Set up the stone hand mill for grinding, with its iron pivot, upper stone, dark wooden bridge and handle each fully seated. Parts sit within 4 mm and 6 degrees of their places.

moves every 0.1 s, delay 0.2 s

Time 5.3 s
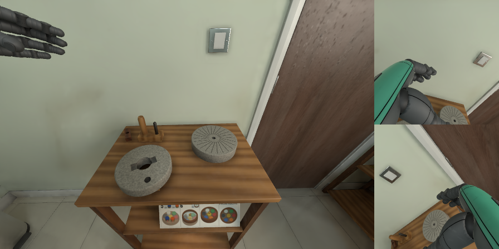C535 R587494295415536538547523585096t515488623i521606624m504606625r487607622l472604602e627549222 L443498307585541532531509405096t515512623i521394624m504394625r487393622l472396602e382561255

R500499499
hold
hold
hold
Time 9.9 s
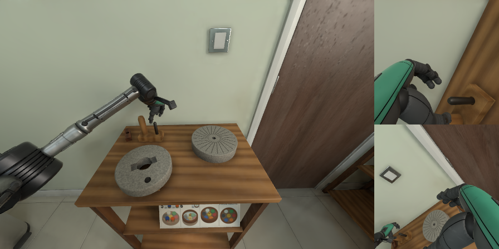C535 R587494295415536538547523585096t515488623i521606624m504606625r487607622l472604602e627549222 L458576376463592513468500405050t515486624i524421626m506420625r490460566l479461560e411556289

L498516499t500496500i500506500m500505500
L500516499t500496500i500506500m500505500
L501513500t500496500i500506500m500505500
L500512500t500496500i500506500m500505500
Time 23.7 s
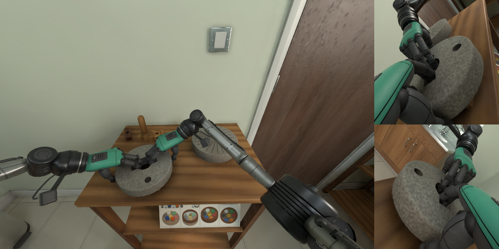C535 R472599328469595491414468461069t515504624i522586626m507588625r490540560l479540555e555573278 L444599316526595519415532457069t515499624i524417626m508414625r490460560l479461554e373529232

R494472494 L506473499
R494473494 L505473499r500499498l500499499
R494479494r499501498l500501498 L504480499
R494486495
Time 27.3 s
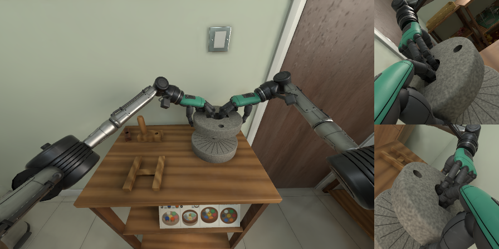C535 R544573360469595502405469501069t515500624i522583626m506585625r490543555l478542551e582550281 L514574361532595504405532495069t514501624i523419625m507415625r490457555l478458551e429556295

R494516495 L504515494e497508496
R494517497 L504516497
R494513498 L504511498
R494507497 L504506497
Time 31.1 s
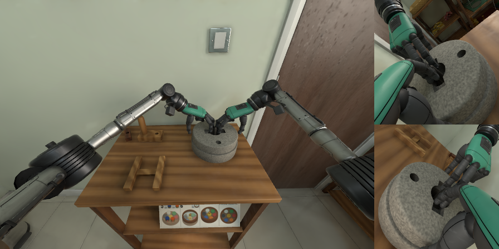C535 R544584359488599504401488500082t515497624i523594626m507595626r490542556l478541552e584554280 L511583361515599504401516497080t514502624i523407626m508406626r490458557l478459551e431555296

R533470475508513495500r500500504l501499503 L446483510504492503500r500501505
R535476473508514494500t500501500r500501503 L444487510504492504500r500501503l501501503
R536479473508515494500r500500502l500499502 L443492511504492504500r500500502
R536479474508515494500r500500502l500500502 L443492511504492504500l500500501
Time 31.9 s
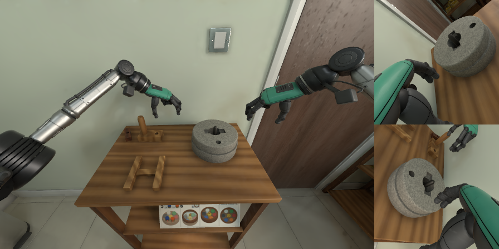C535 R568560343506597525405498532079t515500624i523594626m506594626r490540566l479539559e613553258 L473567368505599516403508479080t515501624i524406626m507406626r490460566l479461560e409548289

R513492490 L443497512504492504500
R505497497501502499500 L443497512504492504500
R500500500 L443498512504491505500
L443501512504491504500
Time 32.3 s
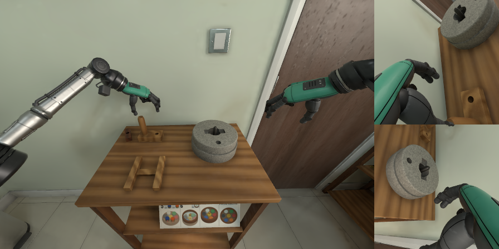C535 R579554337516593532411500545079t515500624i523594626m506594626r490541566l479539559e620551247 L449565373498598522405505469080t515501624i524406626m507406626r490460566l478461560e400546284

L446509511504492504500e488497490
L452520509503493504500
L468536506502496503500
L485549503501498501500
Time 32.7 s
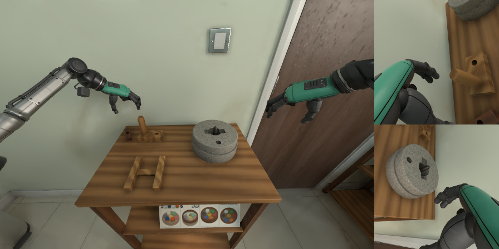C535 R579554337516593532411500545079t515500624i523594626m506594626r490541566l479539559e620551247 L425566377489596526409501458080t515501624i524406626m507406626r490460566l478461560e395545279

L496549501
L499538500
L500521500
hold
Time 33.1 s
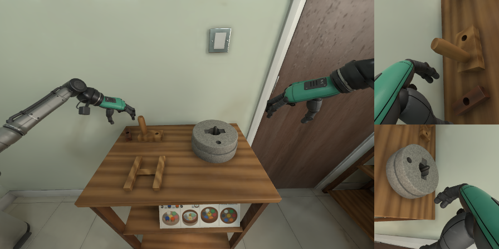C535 R579554336516594532411500545079t515500624i523594626m506594626r490541566l479539559e620550246 L417583379486595527411500454080t515501624i524406626m507406626r490460566l478461560e393550276

L500500500
hold
Lt500496501i500502500m500502500
L500501500t500494501i500504500m500504500
L500504500t500495500i500504500m500504500
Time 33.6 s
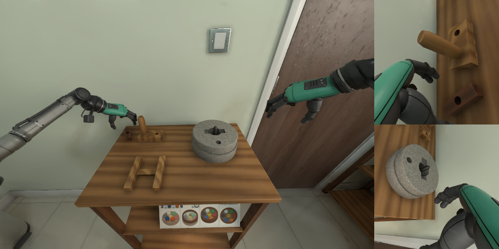C535 R579554337516593532411500545079t515500624i523594626m506594626r490541566l479539559e620550247 L417589379486595527411500454080t515501624i524406626m507406626r490460566l478461560e393552275

L500507500i500504500m500505500
L500509500t500498500i500504500m500505500
L500512500500501500500t500496500i500504500m500505500
L500514501t500496500i500504500m500505500
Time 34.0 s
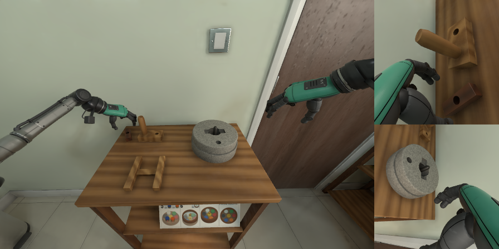C535 R579554337516593532411500545079t515500624i523594626m506594626r490541566l479539559e620550247 L416591379486595527411500454070t515495625i524411626m507410626r490460566l478461560e393553275

L499515501t500497500i500504500m500505500
L500515501t500496500i500504500m500505500
L500513500t500496500i500504500m500505500
L500511500t500496500i500505500m500506500e499500499
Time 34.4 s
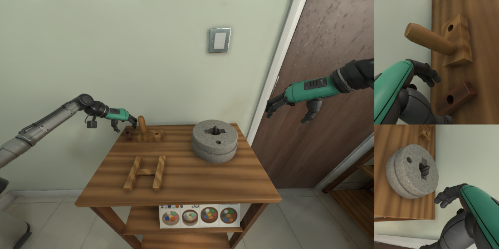C535 R579554337516594532411500545079t515500624i523594626m506594626r490541566l479539559e620550247 L416596379486595527411500455060t515491625i524416626m507417626r490460566l478461560e393555275

L499508499t500496500i500505500m500506500
L499507499t500496500i500505500m500506500
L501505500t500496500i500505500m500506500
L501505500t500496500i500506500m500506500
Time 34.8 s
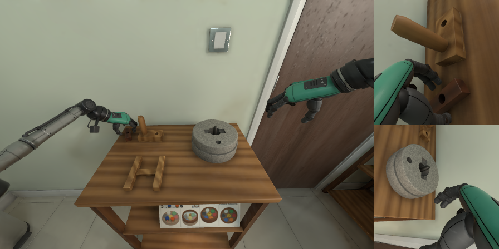C535 R579554336516594532411500545079t515500624i523594626m506594626r490541566l479539559e620550247 L416601379486595527411500455049t515487625i524422626m506424626r490460566l478461560e393555275

Lt500495500i500506500m500506500
Lt500495500i500506500m500506500
Lt500495500i500506500m500506500
Lt500495500i500506500m500506500
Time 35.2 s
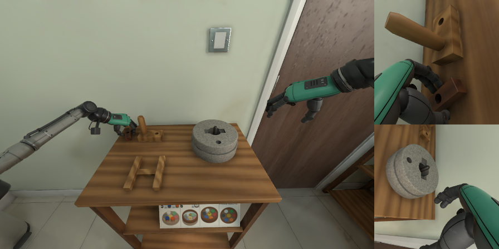C535 R579554336516593532411500545079t515500624i523594626m506594626r490541566l479539559e620550247 L416603379486595527411500455036t515482625i524429626m506432626r490460566l478461560e394556275

Lt500495500i500506500m500506500
Lt500499500i500506500m500501500
Lt500496499i500502499m500503498
Lt501489497i499504498m499506497r500500498l501500498
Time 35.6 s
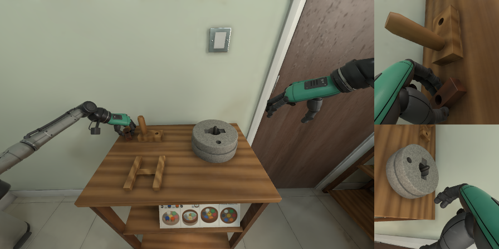C535 R579554336516593532411500545079t515500624i523594626m506594626r490541566l479539559e620550247 L416603379486595527411500455024t515477625i524436626m507438626r490460566l478461560e394556275

Lt502482495i499506497m499508496r500500497l501500497
Lt502481495i499509497m499508496r500500497
Lt501482496m500508497r500500497l501500497
L500499500t501483496r500500497
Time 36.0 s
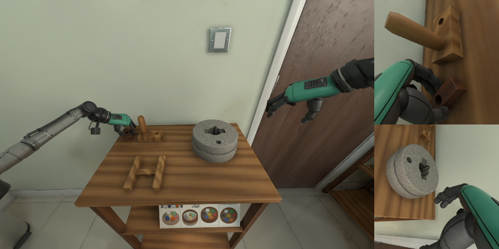C535 R579554336516594532411500545079t515500624i523594626m506594626r490541566l479539559e620550247 L416603379486595527411500455022t515475624i524437625m506440625r490460564l479461558e394556275

Lr500500497l501500498
L500498500r500499497l500500498
L500495500
L500484499r500499497l500499498
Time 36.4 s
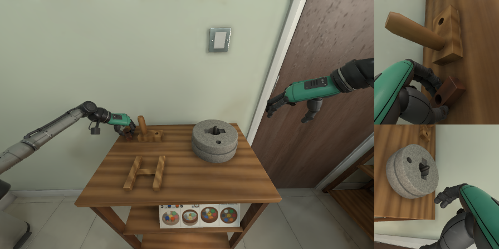C535 R579554336516593532411500545079t515500624i523594626m506594626r490541566l479539559e620550247 L416603379486595527411500455021t515475624i524437625m507440625r490460561l479461555e394556275

L501473495
L504469480501499500500
L507473463500497500500i498510497r500499499l500499499
L512478451500495500500
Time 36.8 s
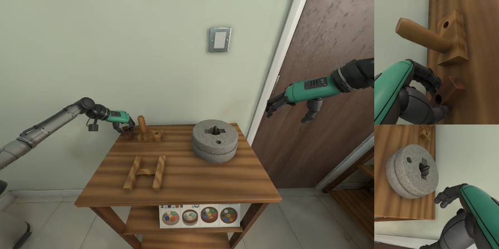C535 R579554336516594532411500545079t515500624i523594626m506594626r490541566l479539559e620550246 L416597379486595527411500455021t515475624i524437625m507440625r490459557l479460552e393554274

L519481449499493500500
L532484458499490500500r499499499l500499499
L544486471499487499500
L554488486499486499500
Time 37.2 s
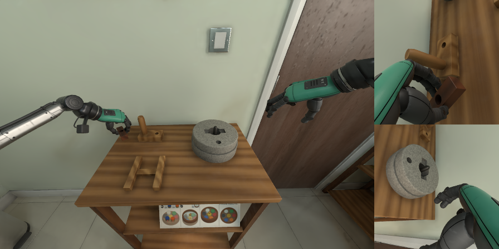C535 R579554336516593532411500545079t515500624i523594626m506594626r490541566l479539559e620550247 L421588362484595527414500449021t515475624i523437625m507440625r490458557l479459551e381548260

L557488496499485499500e516507527
L559489502499485500500
L558489504500485500500
L558489504500485500500
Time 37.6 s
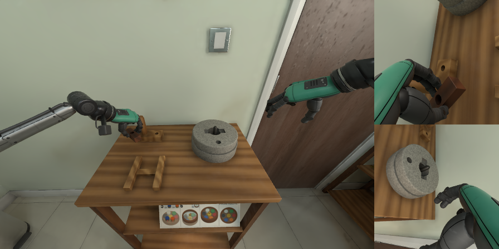C535 R579554336516593532411500545079t515500624i523594626m506594626r490541566l479539559e620550247 L441582355479595523426500433021t515475624i523437625m507441625r490457556l478458551e382548262

L558489503500485500500
L558489503500485500500
L558489504500485500500e550499537
L558489504500485500500e554495534
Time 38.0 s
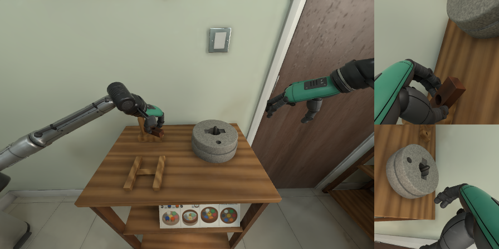C535 R579554336516593532411500545079t515500624i523594626m506594626r490541566l479539559e620550247 L464578356475595518441500419021t515475624i523437625m507441625r490457556l478458551e397553279

L557489504500485500500e556493529
L557490504500485500500e561492525
L558489504500485500500e564489519
L558489504500486500500e566486513
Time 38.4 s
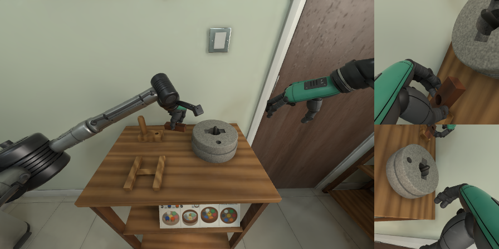C535 R579554336516593532411500545079t515500624i523594626m506594626r490541566l479539559e620550247 L488574358472595512460499408021t515475624i523437625m507441625r490457556l478458551e418551293

L557489504501486500500e568483507
L557490504501485500500t500483495m499507497
L554493503500486500500e568478493
L541503502500490500500e549481491
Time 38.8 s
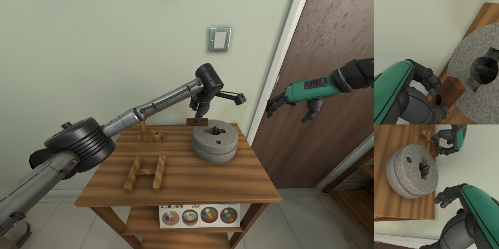C535 R579554336516593532411500545079t515500624i523594626m506594626r490541566l479539559e620550247 L511570360470595505480499402021t515475624i523437625m507441625r490457556l478458551e445546300

L523512501501494500500e527489493
L508512501e510497498
hold
hold
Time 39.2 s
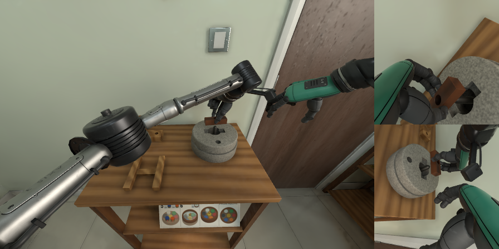C535 R579554336516594532411500545079t515500624i523594626m506594626r490541566l479539559e620550247 L528570361468595501496499400021t515475624i523437625m506440625r490457556l478458551e467539297

L500499501
hold
hold
L499506498501503501500e494499502
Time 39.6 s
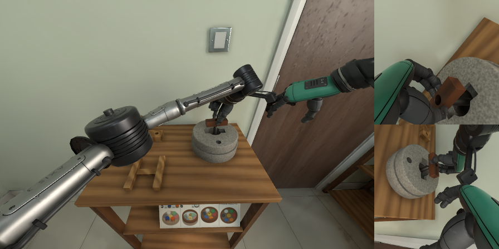C535 R579554336516594532411500545079t515500624i523594626m506594626r490541566l479539559e620550247 L528571361469595501496500400021t515475624i523437625m506440625r490457556l478458551e467538297

L498513497501505502500e491499503
L499518497501504502500e492499502
L500519498e498499502
L501516499e499500501
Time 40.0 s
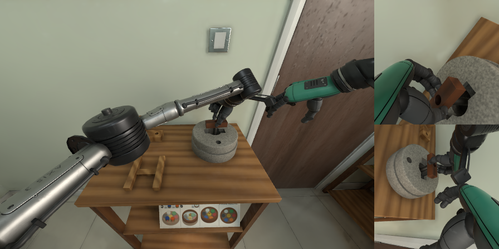C535 R579554336516594532411500545079t515500624i523594626m506594626r490541566l479539559e620550247 L528574361468595503493501400021t515475624i523437625m506440625r490457556l478458551e465538298

L500510500
L499504501
L498502502t501485497i500508498m500505498
L497502504t501484496i500509498m500506498
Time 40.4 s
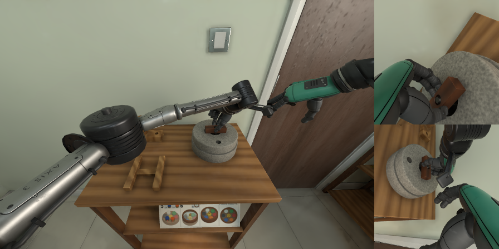C535 R579554336516594532411500545079t515500624i523594626m506594626r490541566l479539559e620550246 L528580361467594504491501400021t514475624i523437625m506440625r490457556l478458551e464538298

L497501504t501483495i499509497m499507497
L498501503t501485497i499508498m499506498
L499501501t501486497i499507498m499504498
L500502499t501484496m500505498
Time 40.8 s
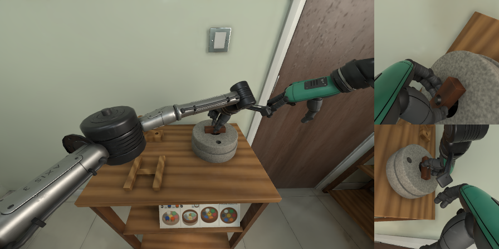C535 R579554336516594532411500545079t515500624i523594626m506594626r490541566l479539559e620550247 L528581362467594504491501400021t514475624i524437625m507441625r490457556l478458551e464539298

L501503497t502482495i499508497
hold
Lm499507497
Li498510497
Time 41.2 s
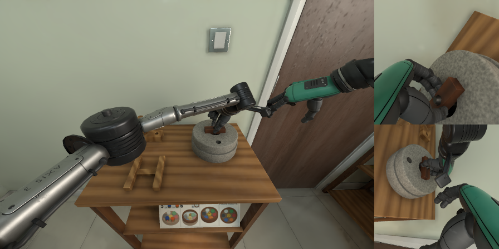C535 R579554336516594532411500545079t515500624i523594626m506594626r490541566l479539559e620550247 L528582361467594504491501400021t514475624i524437625m507440626r490457556l478458551e464539298

hold
hold
hold
L500501499
